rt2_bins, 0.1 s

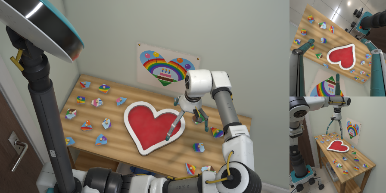R 398 -348 288, 1 5 -100, 6 100 5, 175, tips 0 -96 200, 83 48 200, -83 48 200. Base. Camera -310 -299 1472, 56 9 -82, 19 -98 2

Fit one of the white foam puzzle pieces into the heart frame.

0 125 124 124 134 128 123 0 128 128 128 128 128 128 128 128 128 128 128 128
